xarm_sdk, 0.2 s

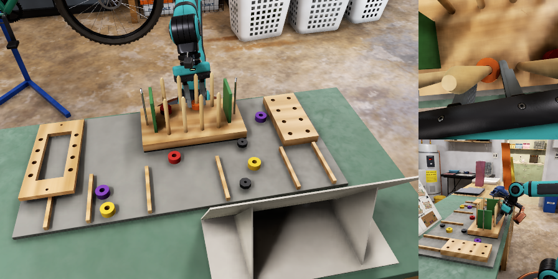R 413 15 63, 45 11 -89, 23 -97 0, 35. Camera 1290 29 749, -72 2 -70, 4 100 -1
arm.set_servo_cartesian([412.9, 14.9, 63.2, -179.8, -27.6, 12.9])
arm.set_gripper_position(270)

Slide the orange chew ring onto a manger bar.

arm.set_servo_cartesian([412.8, 15.4, 59.3, -179.8, -27.6, 12.9])
arm.set_gripper_position(195)
